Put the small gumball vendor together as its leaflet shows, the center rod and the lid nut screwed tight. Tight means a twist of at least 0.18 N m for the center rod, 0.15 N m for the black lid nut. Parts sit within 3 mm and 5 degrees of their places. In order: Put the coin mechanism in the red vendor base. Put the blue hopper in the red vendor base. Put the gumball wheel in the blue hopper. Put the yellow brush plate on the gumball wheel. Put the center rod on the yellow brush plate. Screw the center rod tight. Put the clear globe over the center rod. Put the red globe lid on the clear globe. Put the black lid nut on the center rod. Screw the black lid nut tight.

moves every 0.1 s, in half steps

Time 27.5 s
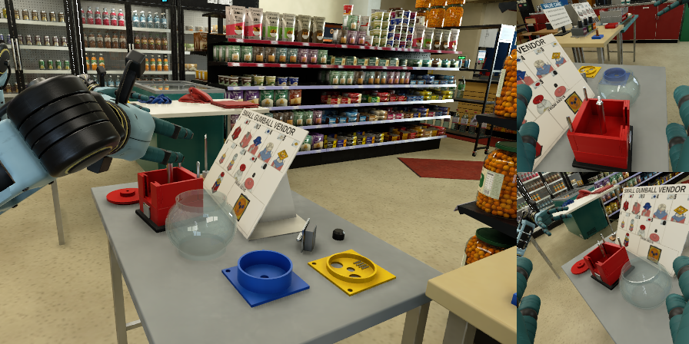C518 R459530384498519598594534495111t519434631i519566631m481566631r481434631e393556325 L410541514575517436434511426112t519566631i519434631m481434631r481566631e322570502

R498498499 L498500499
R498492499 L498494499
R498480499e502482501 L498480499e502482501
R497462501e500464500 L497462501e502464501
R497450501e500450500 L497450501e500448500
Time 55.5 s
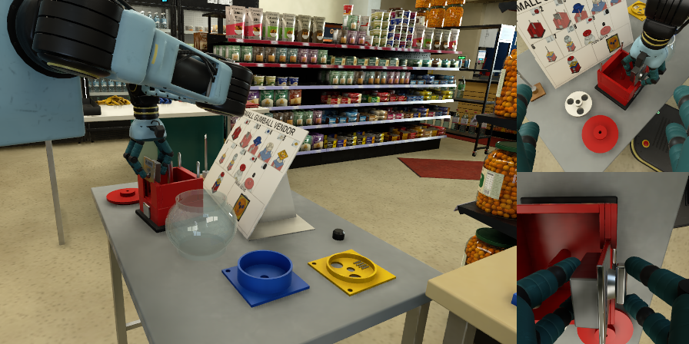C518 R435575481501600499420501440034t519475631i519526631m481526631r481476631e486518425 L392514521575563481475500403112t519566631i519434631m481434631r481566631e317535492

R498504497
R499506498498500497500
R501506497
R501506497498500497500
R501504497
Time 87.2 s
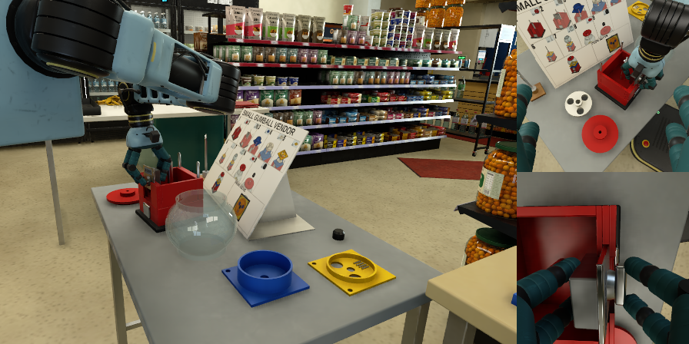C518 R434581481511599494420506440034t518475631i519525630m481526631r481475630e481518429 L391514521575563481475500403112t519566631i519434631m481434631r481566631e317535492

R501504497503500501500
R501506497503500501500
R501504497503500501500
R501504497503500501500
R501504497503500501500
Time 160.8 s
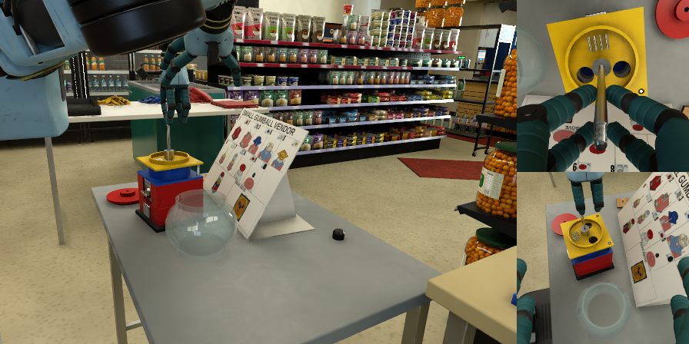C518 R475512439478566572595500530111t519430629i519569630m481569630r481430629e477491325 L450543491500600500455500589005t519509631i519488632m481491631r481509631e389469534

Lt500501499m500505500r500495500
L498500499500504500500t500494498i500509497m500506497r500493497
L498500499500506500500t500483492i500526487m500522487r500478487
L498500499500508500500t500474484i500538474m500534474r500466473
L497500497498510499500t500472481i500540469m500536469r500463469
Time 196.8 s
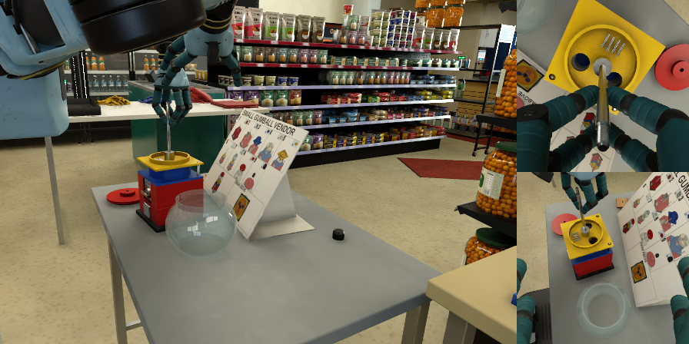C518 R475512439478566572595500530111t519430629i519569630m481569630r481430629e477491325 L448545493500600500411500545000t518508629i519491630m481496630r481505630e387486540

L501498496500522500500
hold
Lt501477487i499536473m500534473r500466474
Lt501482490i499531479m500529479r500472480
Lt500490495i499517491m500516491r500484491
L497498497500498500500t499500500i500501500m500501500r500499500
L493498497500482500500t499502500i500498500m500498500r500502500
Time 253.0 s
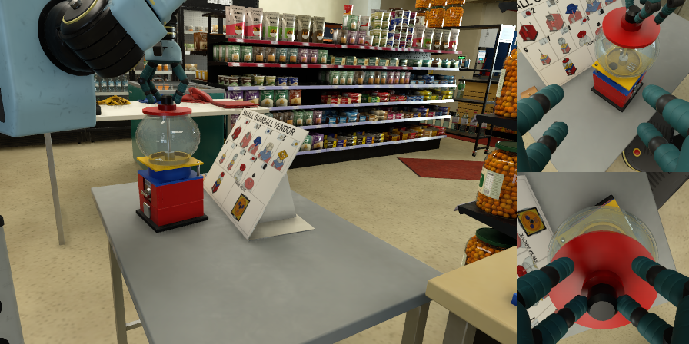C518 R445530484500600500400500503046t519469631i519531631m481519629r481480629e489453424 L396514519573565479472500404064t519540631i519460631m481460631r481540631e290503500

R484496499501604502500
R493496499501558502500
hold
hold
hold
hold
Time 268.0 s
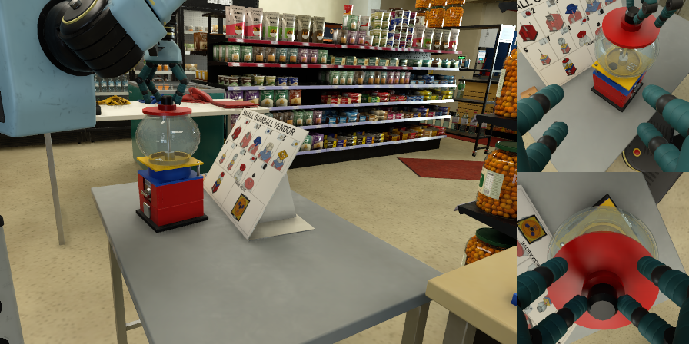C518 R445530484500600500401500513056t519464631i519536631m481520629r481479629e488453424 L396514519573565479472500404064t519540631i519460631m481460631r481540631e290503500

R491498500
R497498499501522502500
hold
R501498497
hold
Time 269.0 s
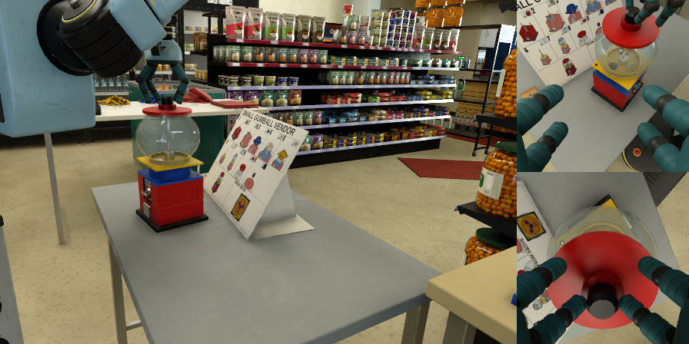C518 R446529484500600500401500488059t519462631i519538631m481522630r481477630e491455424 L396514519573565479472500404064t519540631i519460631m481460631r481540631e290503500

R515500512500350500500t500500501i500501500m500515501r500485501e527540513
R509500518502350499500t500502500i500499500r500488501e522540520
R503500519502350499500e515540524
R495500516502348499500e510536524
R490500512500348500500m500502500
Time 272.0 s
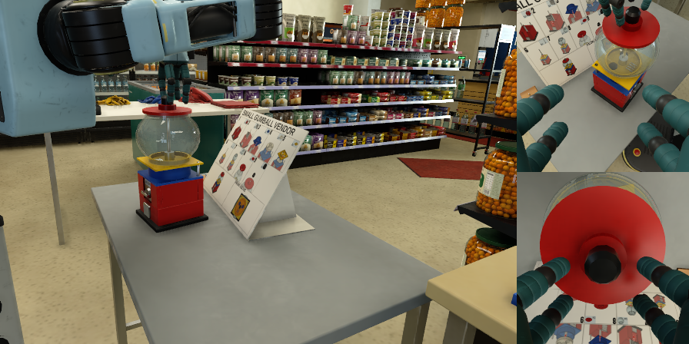C518 R450530491500600500456500590052t519466631i519535631m481534631r481466631e500484434 L396514519573565479472500404064t519540631i519460631m481460631r481540631e290503500

Rt500505500i500495500m500495500r500505500
Rt500505500i500495500m500495500r500505500
Rt500505500i500495500m500495500r500505500
Rt500505500i500495500m500496500r500505500
Rt500505500i500496500m500496500r500505500
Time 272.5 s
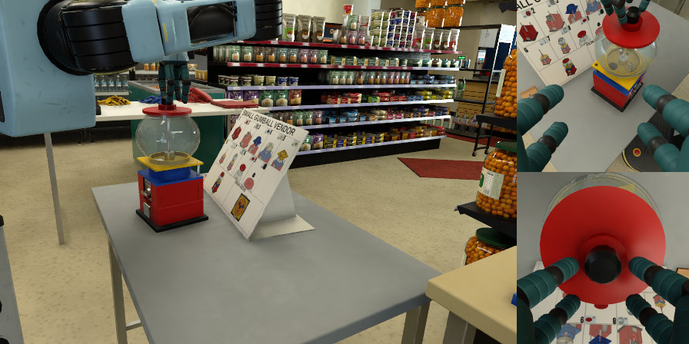C518 R450530491500600500456500590038t519474631i519528631m481528631r481472631e500484434 L396514519573565479472500404064t519540631i519460631m481460631r481540631e290503500

Rt500505500i500496500m500496500r500505500
Rt500505500i500496500m500496500r500505500
Rt500505500i500496500m500496500r500505500
Rt500505500i500496500m500496500r500505500
Rt500499500i500496500m500496500r500505500
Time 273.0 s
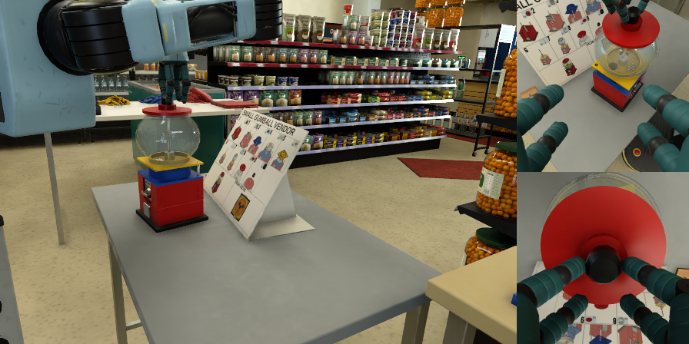C518 R450530491500600500456500590027t519479631i519523631m481522631r481479631e500484434 L396514518573565479472500404064t519540631i519460631m481460631r481540631e290503500

Rt500499500i500496500m500496500r500505500
Ri500501500m500496500r500505500
Rm500496500r500505500
Rm500499501r500505500
Rm500502500r500505500
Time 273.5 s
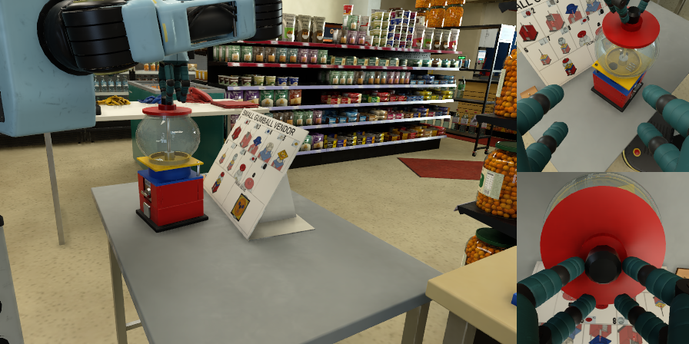C518 R450530491500600500456500590029t519478631i519524631m481518631r481486631e500484434 L396514519573565479472500404064t519540631i519460631m481460631r481540631e290503500

Rr500505500
Rm500502500r500505500
Rr500505500
Rr500505500
Rt500501500r500503500
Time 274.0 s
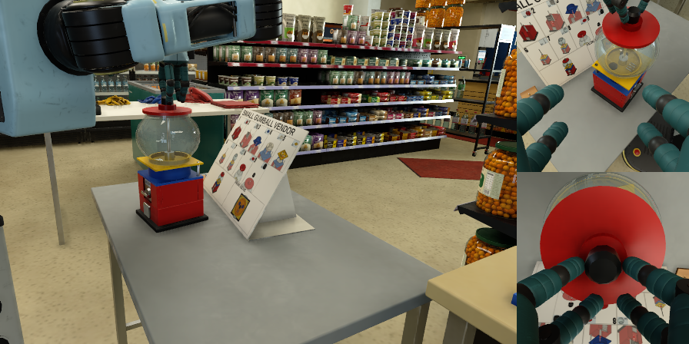C518 R450530491500600500456500590030t519478631i519524631m481520631r481493631e500484434 L396514519573565479472500404064t519540631i519460631m481460631r481540631e290503500

Rt500510497i500486496m500486495r500512494
Rt500519492i500473489m500473488r500523485
Rt500521491i500470486m500471485r500525482
Rm500478488r500519486
R501498497t500520492i500470486m500477488r500520486
Rt500521491i500469485m500476487r500521485
hold
Rt500522491i500468484m500475486r500522484
Rt500522490m500475485
Ri500467483m500474485r500523483
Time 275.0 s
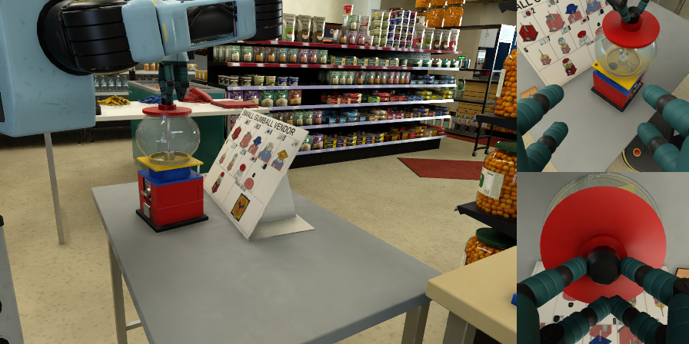C518 R450530491500600500456500590023t519481630i519520630m481511628r481501627e501484434 L396514519573565479472500404064t519540631i519460631m481460631r481540631e290503500

R503498494500526500500t499523490i500466483
R506498486498570501500
R505498479498614501500
R502498474500638500500e508480480
R499498473500648500500e504476482
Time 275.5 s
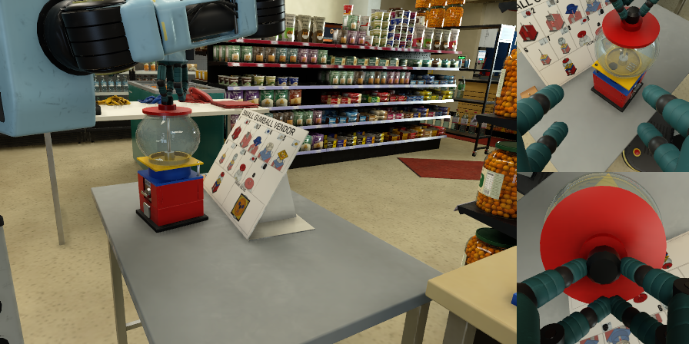C518 R450530488500600500515500599022t518482630i519520630m481511628r481501627e501483432 L396514519573565479472500404064t519540631i519460631m481460631r481540631e290503500

R492498472500650500500e502474483
R489498474501650502500e500474487
R486498478501650502500e495474491
R481498481499652503500e492474497
R478498484498652501500e488470502
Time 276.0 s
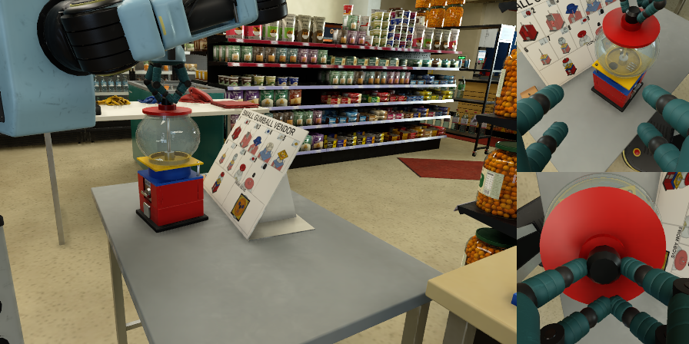C518 R447530485500600501594500535022t518482630i519520630m481511628r481501627e501478429 L396514519573565479472500404064t519540631i519460631m481460631r481540631e290503500

R477498490498652501500e483468507
R477498494500650500500e480466508
R478498500500650500500e477468512
R478498505501650502500e476466510
R481498508501640502500
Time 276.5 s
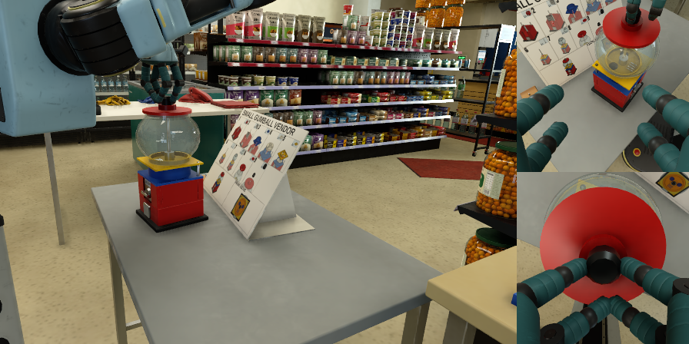C518 R443530486500600500577500436022t518482630i519520630m481511628r481501627e497471431 L396514519573565479472500404064t519540631i519460631m481460631r481540631e290503500

R486498507501622502500
R490498507500604500500
R493498508500592500500
R495498507500588500500
R495498507500586500500
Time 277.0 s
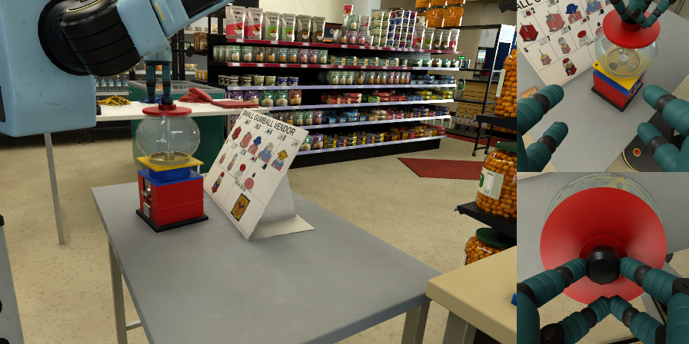C518 R441530488500600500515500401022t518481630i519520630m481511628r481501627e494466433 L396514519573565479472500404064t519540631i519460631m481460631r481540631e289503500

R497498508500586500500
R499498507500586500500
R500498509500586500500e484478499
R502498508500586500500e484476499
R504498507501586502500t501523490i499467482m500474484
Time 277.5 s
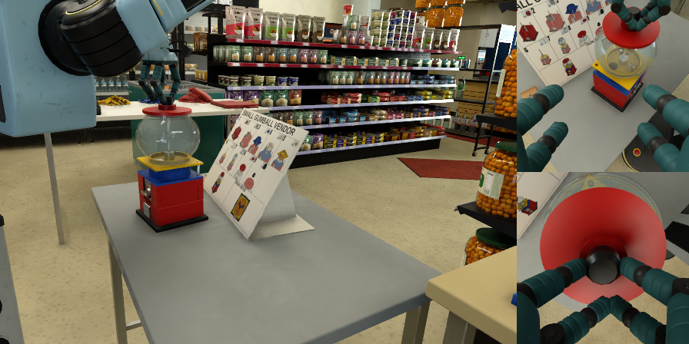C518 R442530491500600500456500410022t518481630i519520630m481511628r481501627e491463433 L396514519573565479472500404064t519540631i519460631m481460631r481540631e289503500

R504498507500586500500
R506498506500586500500
R507498505500588500500i499467482
R509496504502588499500i499467482
R511498503500588500500i499467482
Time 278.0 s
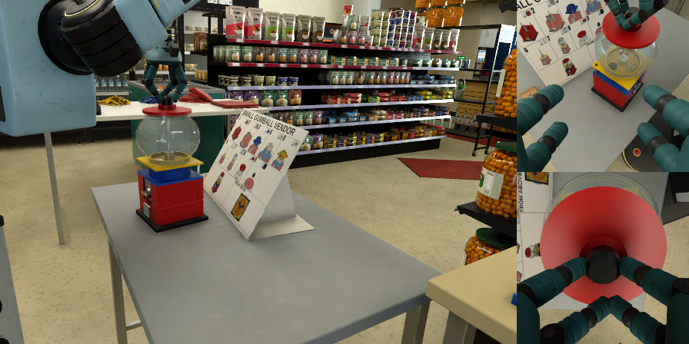C518 R443530493500600500412500452022t519481630i519520630m481511628r481501627e488459432 L396514519573565479472500404064t519540631i519460631m481460631r481540631e289503500

R510498502500586500500i499467482
R512498501500586500500i499467482
R512496498500586500500i499467482
R512498498500588500500i499467482e483476489
R513496495500588500500i499467482
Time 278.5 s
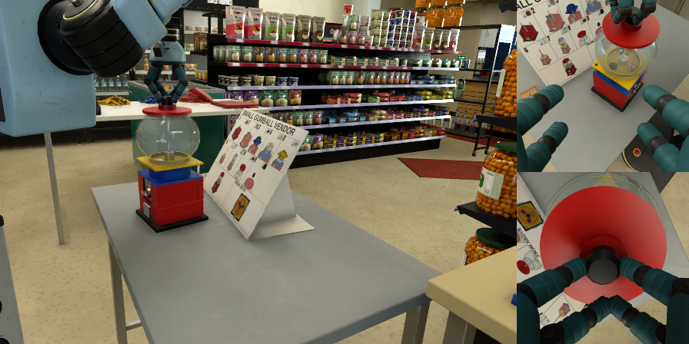C518 R446530493499600500401499510022t518481630i519520630m481511628r481501627e486455431 L396514519573565479472500404064t519540631i519460631m481460631r481540631e289503500

R512496493500588500500i499467482
R510496493500574500500i499467482
R506496494500548500500i498467482
Rt501522490i498467482
R500498496500500500500i498467482
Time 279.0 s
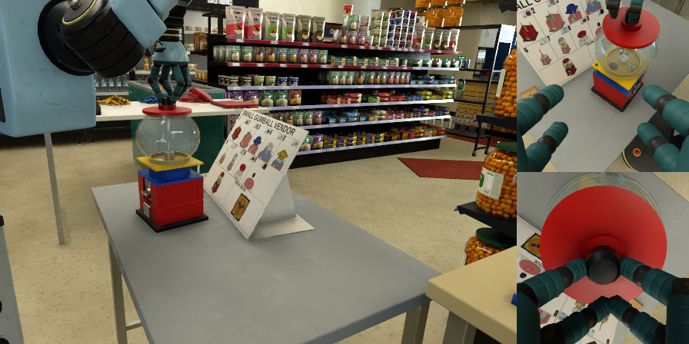C518 R448530493500600500412500547021t518482630i519519630m481511628r481501627e484452429 L396514519573565479472500404064t519540631i519460631m481460631r481540631e290503500

Ri498467482
Ri498467482
Ri498467482
Ri498467482
Rt501521490i498468483m500475485
Rt501510496i499484494m500487494r500511493
Rt500499500i500501500m500501500r500499500
Rt500498500i500502500m500502500r500498500
Rt500496500i500504500m500504500r500496500
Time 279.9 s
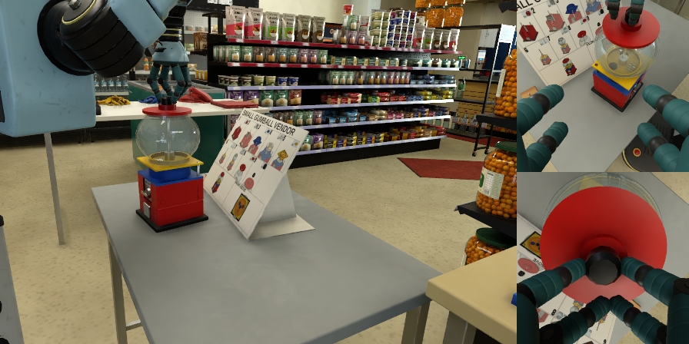C518 R448530493500600500410500544025t518480630i519521630m481513629r481499628e484452429 L396514519573565479472500404064t519540631i519460631m481460631r481540631e290503500

Rt500492500i500508500m500509501r500484502
Rt501492501i500508501m500510502r500479503
Rt501497501i500504501m500509502r500481503
Ri500499500m500506501r500488501
R501500497t500502500m500504501r500493501
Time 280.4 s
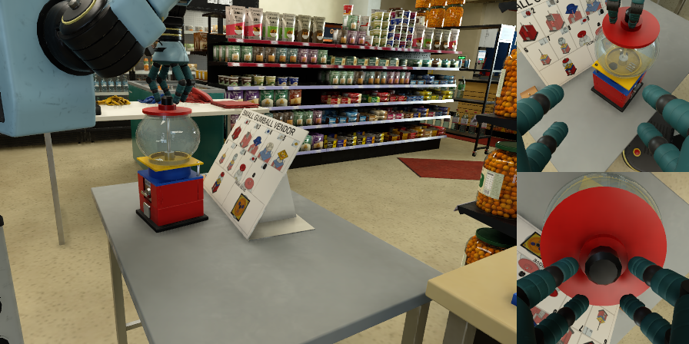C518 R448530493500600500410500545039t519473631i519528631m481524630r481478631e484452429 L396514519573565479472500404064t519540631i519460631m481460631r481540631e290503500

hold
Ri500499500
hold
Rr500499500
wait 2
R501496497
R501482497
R501466497
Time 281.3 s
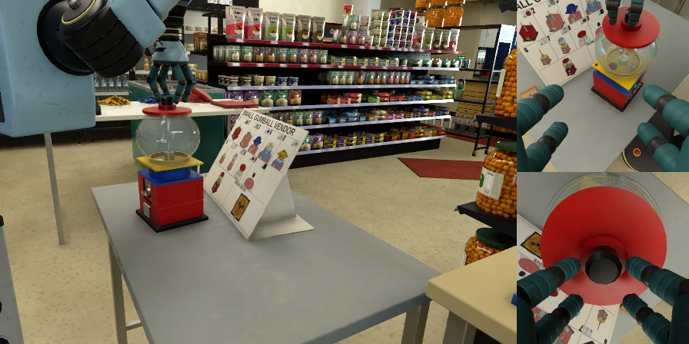C518 R448529493500600500410500545036t518474631i519526631m481526631r481474631e484452429 L396514519573565479472500404064t519540631i519460631m481460631r481540631e290503500

R503454496498494501500
R509450495496484502500
R531454490490460503500
R560460484484436504500
R589466476478418505500
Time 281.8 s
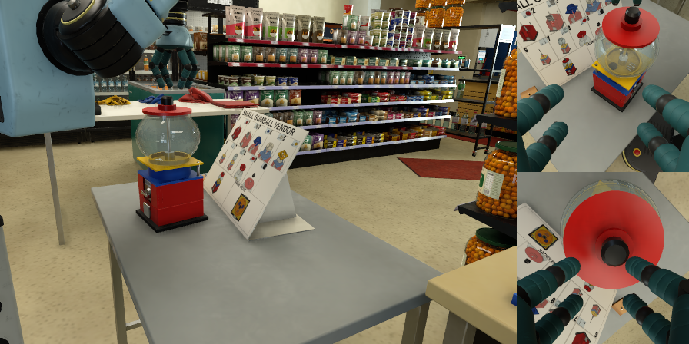C518 R452520492499600496404500528036t518474631i519526631m481526631r481474631e486452426 L396514519573565479472500404064t519540631i519460631m481460631r481540631e290503500

R611470466474408502500
R623472458472404499500
R626474452472402494500
R624474444472402490500
R621476438474402484500e522506461
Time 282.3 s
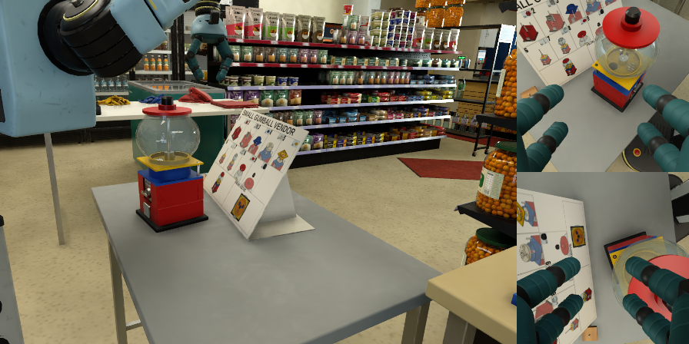C518 R475514484507598480407499463036t518474631i519526631m481526631r481474631e495458422 L396514519573565479472500404064t519540631i519460631m481460631r481540631e289503500

R618478433475402479500
R614478429476402476500
R609478424479402473500
R603478421482402471500
R597480417486402469500
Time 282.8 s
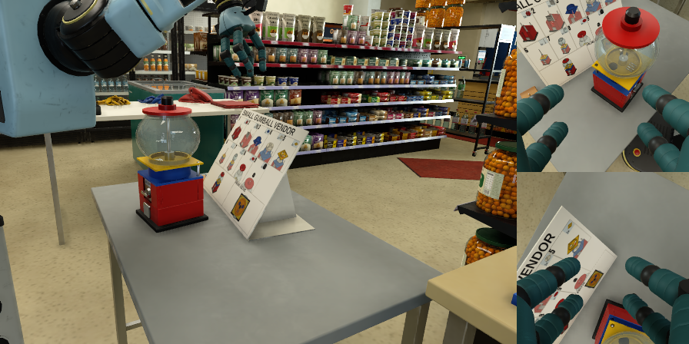C518 R499510470537591481452501412036t518474631i519526631m481526631r481474631e501460407 L396514519573565479472500404064t519540631i519460631m481460631r481540631e290503500

R589482415489402467500e530540360
R578484416494406467500e524560347
R565486423498410467500
R548488436501424472500
R532492454502440478500
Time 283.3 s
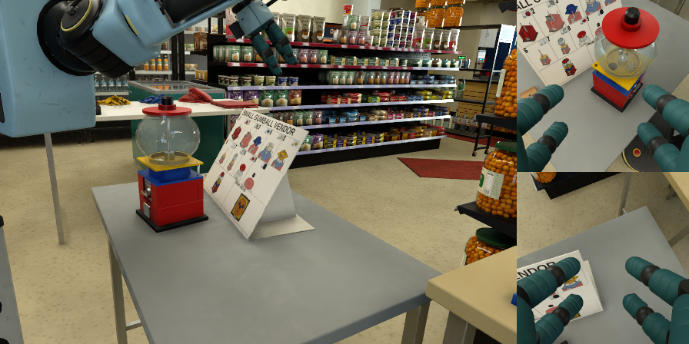C518 R515506455559580510515501401036t518474631i519526631m481526631r481474631e505473377 L396514518573565479472500404064t519540631i519460631m481460631r481540631e290503500

R517494473501464486500
hold
R500498496500494496500
hold
hold
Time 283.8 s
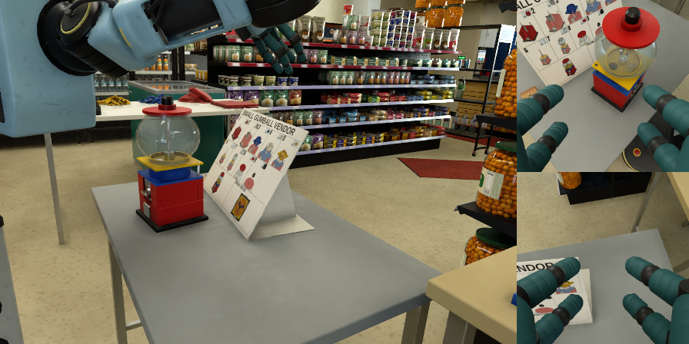C518 R518506452562576520531500405036t518474631i519526631m481526631r481474631e505481369 L396514519573565479472500404064t519540631i519460631m481460631r481540631e290503500

hold
hold
hold
R499502498
hold
hold
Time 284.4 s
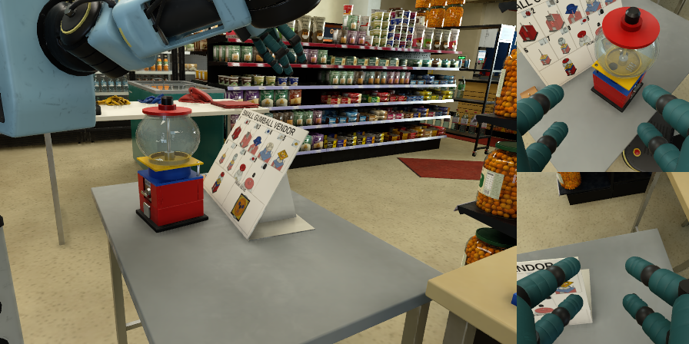C518 R518506452562576520531500405036t518474631i519526631m481526631r481474631e505481369 L396514518573565479472500404064t519540631i519460631m481460631r481540631e290503500

hold
hold
hold
hold
hold
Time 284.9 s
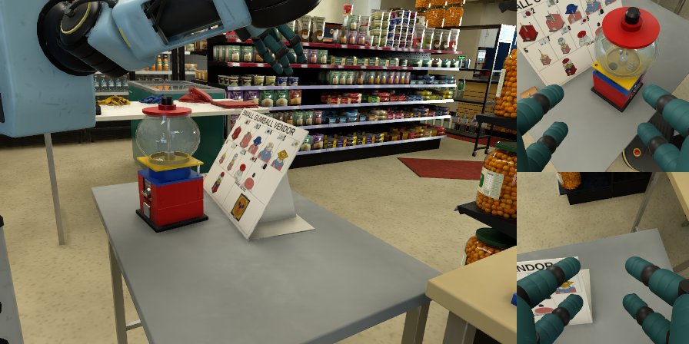C518 R518506452562576520531500405036t518474631i519526631m481526631r481474631e505481369 L396514518573565479472500404064t519540631i519460631m481460631r481540631e290503500

hold
hold
hold
hold
hold
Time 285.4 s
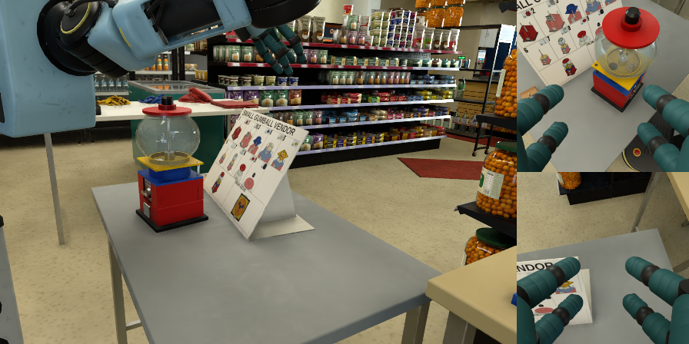C518 R518506452562576520531500405036t518474631i519526631m481526631r481474631e505481369 L396514518573565479472500404064t519540631i519460631m481460631r481540631e290503500

done
